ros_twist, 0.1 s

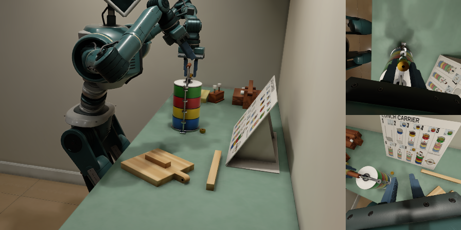R 396 -184 357, 52 30 -80, 50 -87 0, 29. L 357 100 225, 0 0 -100, 100 -3 0, 30. Base. Camera 602 -1523 590, -18 93 -32, 98 20 4

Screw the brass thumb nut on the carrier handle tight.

right_twist: {linear: {x: 0.000, y: 0.000, z: 0.000}, angular: {x: 0.00, y: 0.00, z: 0.00}}
right_gripper: {position: 0.029}
left_twist: {linear: {x: 0.000, y: 0.000, z: 0.000}, angular: {x: 0.00, y: 0.00, z: -0.03}}
left_gripper: {position: 0.017}
cmd_vel: {linear: {x: 0.000, y: 0.000}, angular: {z: 0.00}}
